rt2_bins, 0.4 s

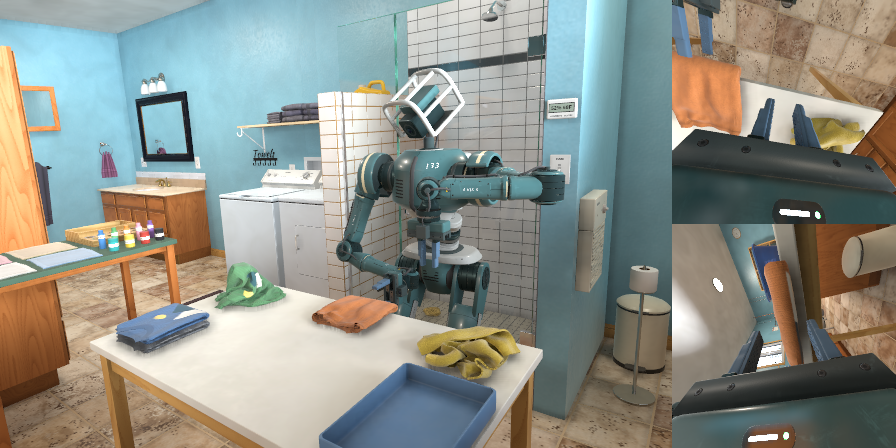R 383 -4 854, 100 0 0, 0 1 -100, 62. L 403 191 1006, 0 0 -100, -1 100 0, 27. Base. Camera 1516 776 1382, -76 -62 -20, -63 78 -5

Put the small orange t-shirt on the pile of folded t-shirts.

0 147 129 127 128 128 128 111 128 128 128 128 128 128 193 128 128 128
